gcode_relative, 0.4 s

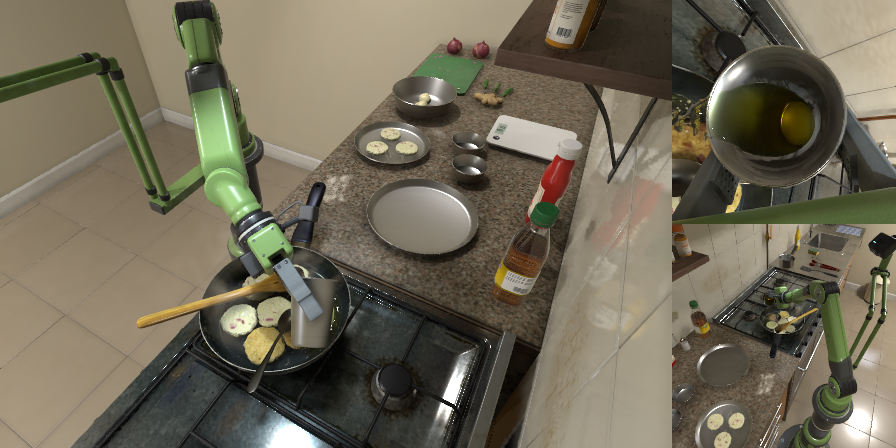R 502 -381 1040, 81 -28 -52, 39 -41 83, 64. Camera 704 -659 1561, -36 62 -70, 87 50 -1

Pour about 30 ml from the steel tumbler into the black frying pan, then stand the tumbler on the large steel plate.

G91 G1 X0.0 Y0.0 Z0.0 A0.2 B0.2 C0.0 S46.5
